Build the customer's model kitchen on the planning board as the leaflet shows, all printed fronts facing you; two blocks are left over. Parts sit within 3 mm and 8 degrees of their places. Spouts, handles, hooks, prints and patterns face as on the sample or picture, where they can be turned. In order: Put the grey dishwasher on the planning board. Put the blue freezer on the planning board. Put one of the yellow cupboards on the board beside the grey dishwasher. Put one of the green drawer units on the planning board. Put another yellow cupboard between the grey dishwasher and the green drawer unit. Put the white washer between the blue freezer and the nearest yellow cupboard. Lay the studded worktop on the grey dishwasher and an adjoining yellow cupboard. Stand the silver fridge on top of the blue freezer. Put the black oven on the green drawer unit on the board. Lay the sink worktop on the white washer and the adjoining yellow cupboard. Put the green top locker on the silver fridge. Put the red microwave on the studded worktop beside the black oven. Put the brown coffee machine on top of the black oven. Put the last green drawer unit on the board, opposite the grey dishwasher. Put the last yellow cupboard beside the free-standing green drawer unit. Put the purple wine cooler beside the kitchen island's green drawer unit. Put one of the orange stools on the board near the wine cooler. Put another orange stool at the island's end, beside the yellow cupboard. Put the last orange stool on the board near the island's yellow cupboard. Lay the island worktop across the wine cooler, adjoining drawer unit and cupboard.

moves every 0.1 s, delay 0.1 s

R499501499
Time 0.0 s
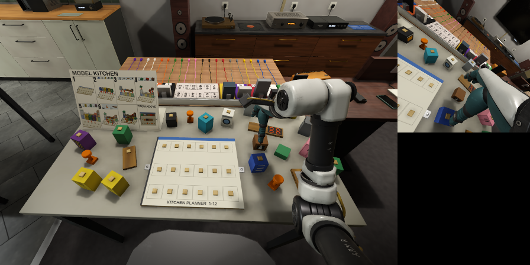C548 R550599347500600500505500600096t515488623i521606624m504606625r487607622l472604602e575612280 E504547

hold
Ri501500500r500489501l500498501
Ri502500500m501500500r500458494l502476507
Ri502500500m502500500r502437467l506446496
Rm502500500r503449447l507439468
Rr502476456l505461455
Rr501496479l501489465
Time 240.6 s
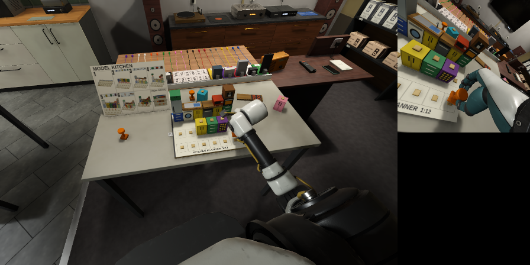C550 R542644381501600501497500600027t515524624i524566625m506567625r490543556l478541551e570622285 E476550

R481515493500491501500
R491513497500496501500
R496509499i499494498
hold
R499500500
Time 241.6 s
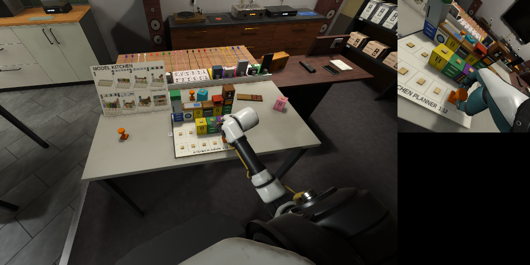C550 R533650378501600501482499598028t515524624i524566625m507567625r490543556l478541551e564625281 E476550

R499508500
R499507500
R499507500
hold
hold
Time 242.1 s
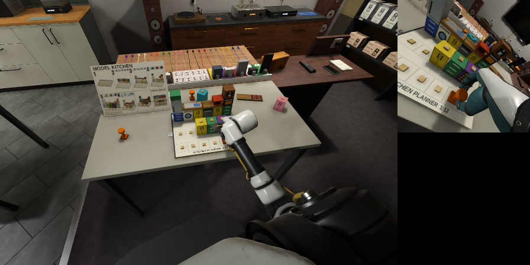C550 R533653378501600501482499598028t515524624i524566625m507567625r490543556l478541551e563626280 E476550

Rt501512498m499495498
Rt501510498
Rt501512498
Rt500506499i500497499m500498499
Rt500500499i501500500m501500500
R499501500t500498500i500502500m501502500
R499500500t500496500i500504500m500504500
R499496500t500493500i500510500m500508500r500499502l500499501
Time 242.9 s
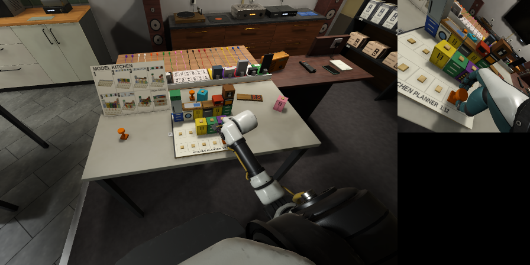C550 R533653378501600501482499598030t515522624i524567625m506568625r490543556l478541551e563626280 E476550

R499490500t500494500i500509500r500498504l501497503
R502479502t500497500i500505500r500499503l501498505
R507465506r500499506
R514456511i500501500m500501500
R522453516r500499505l500500502
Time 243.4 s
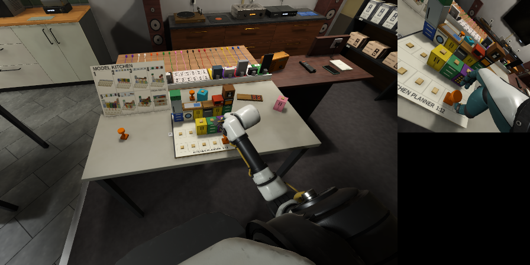C550 R534645379501600501482499598045t515517624i524576625m506576625r490541561l479539555e566624284 E476550

R529456520499500501500r500500502
R534458523r500500502l500500502
R535461524
R533463523l500500502
R527471520
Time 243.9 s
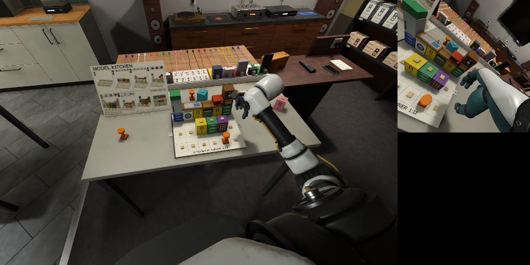C550 R549623389500600500482500598045t515517624i524577625m506577625r490541566l478539558e585606297 E476550

R519483514
R511492508
hold
hold
hold
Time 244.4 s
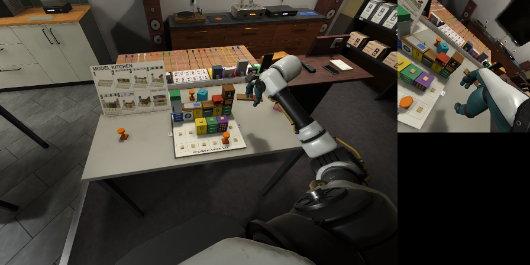C550 R558614396500600500482500598045t515517624i524577625m506577625r490541566l478539559e591596302 E476550

hold
hold
R498502500
hold
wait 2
B501499503
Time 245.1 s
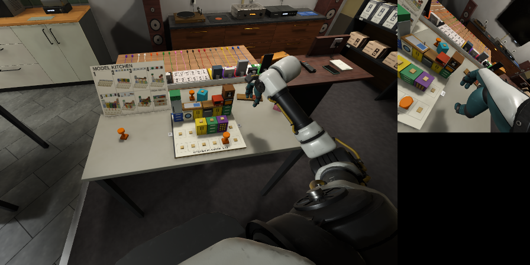C550 R558615396500600500482500598045t515517624i524577625m506577625r490541566l478539559e590597302 E476550

B504495513
B508490528
B513486542
B517481554
B520478563
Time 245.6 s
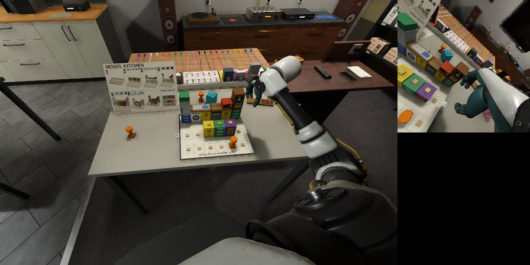C550 R558615396500600500482500598045t515517624i524577625m506577625r490541566l478539559e590597303 E476550

B522476571
B523475575
B524474577
B523475575
B521478568
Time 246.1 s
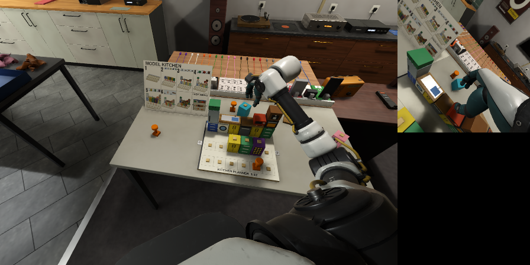C550 R558614396500600500482500598045t515517624i524577625m506577625r490541566l478539559e591597298 E476550

R498500499 B519480559
B516483550
B511488537
B506493523
hold
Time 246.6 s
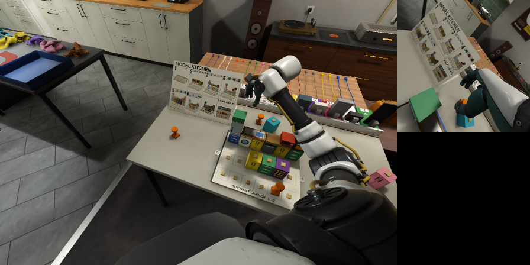C550 R558615395501600500482500598045t515517624i524577625m506577625r490541566l478539559e590597301 E476550

hold
hold
hold
hold
hold
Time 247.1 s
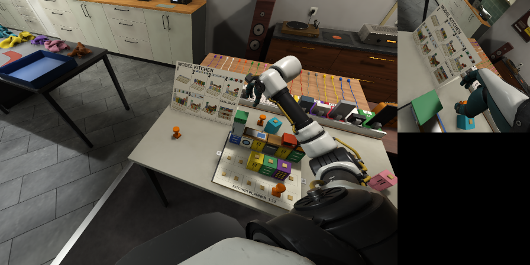C550 R558614396500600500482500598045t515517624i524577625m506577625r490541566l478539559e590597302 E476550

hold
hold
R503505501500502500500
R508512504500505500500
R515522509500509500500
R521529513500512500500
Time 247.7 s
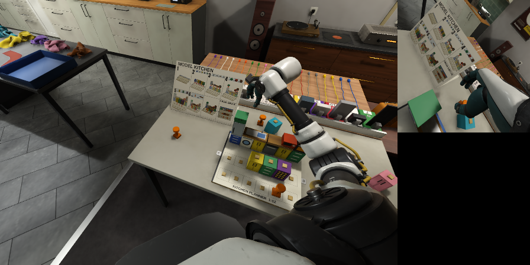C550 R560617397500600500486500599045t515517624i524577625m506577625r490541566l478539559e589598302 E476550

R528533516500516500500
R531534517500518500500
R532533518501518499500
R532534518501518499500
R530534517501517499500
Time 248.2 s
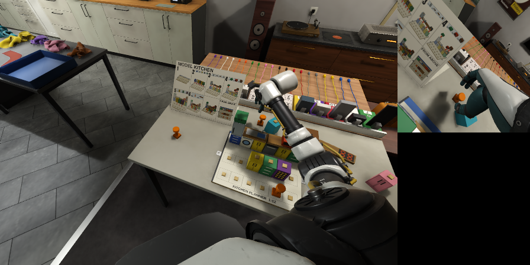C550 R575634405500600500515500599045t515517624i524577625m506577625r490541566l478539559e581604304 E476550

R526532515500515500500
R519525511500512499500
R512516506501508499500
R505508502
hold
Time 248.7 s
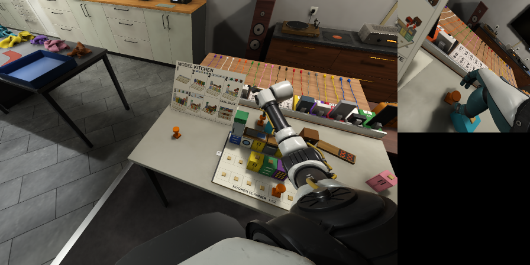C550 R585646411500600499534501594045t515517624i524577625m506577625r490541566l478539559e575605307 E476550

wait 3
R499500500
hold
hold
R500506499
R500513499
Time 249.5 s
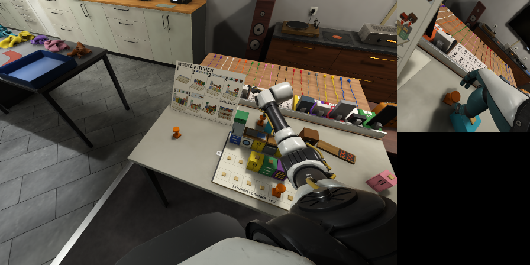C550 R586647412500600500535500594045t515517624i524577625m506577625r490541566l478539559e574605308 E476550

R500522499
R499525500t500504500i500496500m500497500
R499519500i499498500m500499500
R499510500t500503500i500497500m500497500
R499503500500500500500t500504500i499498500
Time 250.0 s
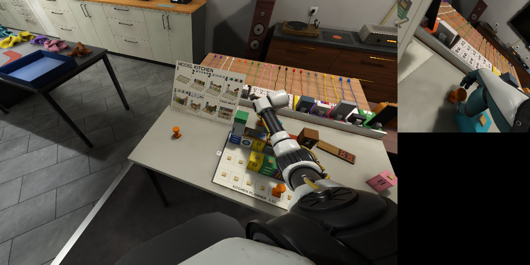C550 R586656412500600500535500594040t515520624i524575625m506575625r490541566l478539559e571606308 E476550

R499501499t500500501i500499500
Rt500505500i500498500m500498500r500500499
Ri500496500m500496500r500499500
Rt500505499i500496500
Rt500504500i500495500m500496500r500500501
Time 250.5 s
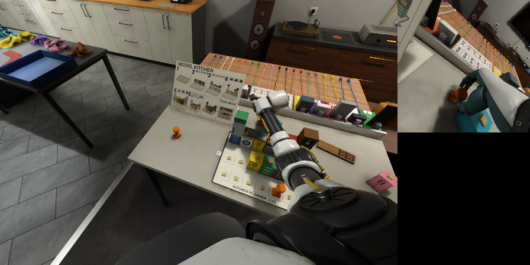C550 R586656412500600500535500594032t515524624i524571625m506571625r490540566l478539559e571606308 E476550

Rt500499500i500495500m500499500
Rt500503500i500499500
Rt501510498i499497499m500497499r500500497l501501498
Rt501515496i499496498m500495498
Rt501510498i499496499m500496499r500500497l501501497
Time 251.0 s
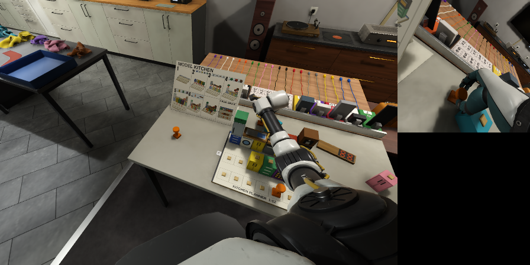C550 R586656412500600500535500594029t515526624i524569625m506570625r490540565l479539558e571606308 E476550

Rt501510498i500494499m500494499r500500497
Rr500500497l500500498
Rt501511498r500500497l500500498
Rt501512497r500500497l500500498
Rl500501498
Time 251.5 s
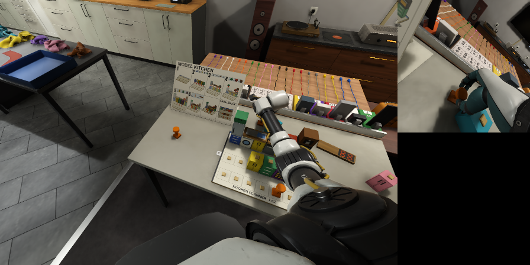C550 R586656412500600500535500594028t515526624i524569625m506569625r490540560l479540554e571606308 E476550

Ri499494499m500494498r500501497l500501498
R499497499t501512497l500501498
R498491498t501513497l500501498
R496481497m499493498r499501499
R492469494i499493498
R488460489r499501499
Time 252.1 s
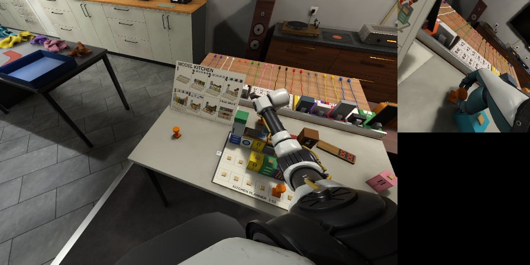C550 R585651411500600500535500594028t515526624i524569626m506569625r490541557l478542551e574606307 E476550

R483455483t501515496r500501499
R479456478m500493497
R477457473499501500500r500501499
R475464468i498493498
R473472462
